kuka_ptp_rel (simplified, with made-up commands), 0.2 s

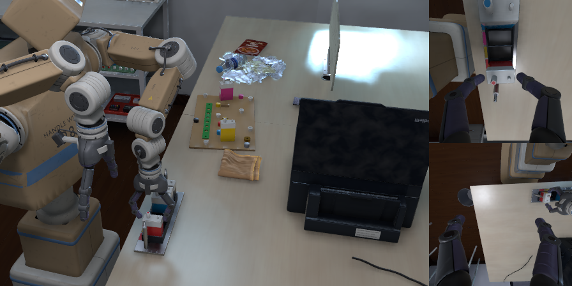R joints 153 36 -113 126 -74 48 86, 281 -248 385, 0 0 -100, 0 100 0, 126, tips 0 -74 146, 0 74 147. L joints 101 -11 -118 100 -59 4 27, 287 21 97, 0 0 -100, 99 11 0, 58, tips 0 38 146, 0 -37 147. Torso joints 504. Base. Camera 729 -1051 1094, -20 81 -55, 97 25 2

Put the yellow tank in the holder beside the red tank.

R: PTP_REL {A1 -0.23, A2 -0.05, A3 0.02, A4 0.12, A5 0.17, A6 -0.23, A7 0.24}
L: PTP_REL {A1 4.22, A2 5.11, A3 1.61, A4 6.36, A5 -0.50, A6 1.43, A7 1.03}
L: GRIP(63.9)
SET_torso({t1 1.4})
SET_base({forward 0.0, left 0.3, turn_left 0.01})
